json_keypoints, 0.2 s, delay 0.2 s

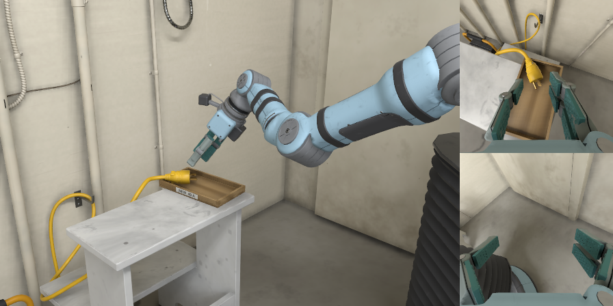R 237 -344 493, 77 17 -61, -1 -96 -29, 120. L 477 597 588, 23 54 -80, 92 -39 0, 47. Camera -605 558 1017, 93 -3 -36, -3 -100 1
{"right": {"points": [144.8, -364.4, 567.1, 238.0, -276.5, 513.3, 236.2, -410.6, 473.3]}, "left": {"points": [448.4, 531.7, 684.6, 507.3, 584.0, 588.1, 445.9, 610.2, 587.9]}}

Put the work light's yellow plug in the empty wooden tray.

{"right": {"points": [144.9, -364.3, 567.1, 238.1, -276.4, 513.3, 236.3, -410.6, 473.3]}, "left": {"points": [434.1, 498.8, 721.7, 494.9, 557.6, 630.2, 433.3, 583.4, 630.2]}}
